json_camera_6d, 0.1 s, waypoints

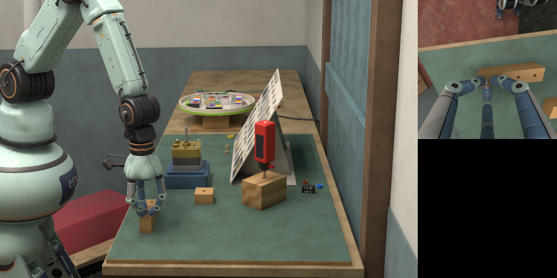R -155 174 1577, 3 96 29, 65 -24 72, 12, tips 0 -13 146, 12 7 147, -12 7 146. Base. Camera 693, -2 -96 -29
{"arm": {"position": [-0.155, 0.174, 1.577], "rotation": [-0.756, -0.169, 0.632, 0.654, -0.235, 0.719], "gripper": 0.012, "thumb": [0.000, -0.013, 0.146], "index": [0.012, 0.007, 0.147], "middle": [-0.012, 0.007, 0.146]}, "base": [0.000, 0.000, 0.000]}

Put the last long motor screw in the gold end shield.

{"arm": {"position": [-0.155, 0.173, 1.577], "rotation": [-0.756, -0.169, 0.632, 0.654, -0.235, 0.719], "gripper": 0.005, "thumb": [0.000, -0.009, 0.147], "index": [0.008, 0.005, 0.147], "middle": [-0.008, 0.005, 0.146]}, "base": [0.000, 0.001, 0.000]}
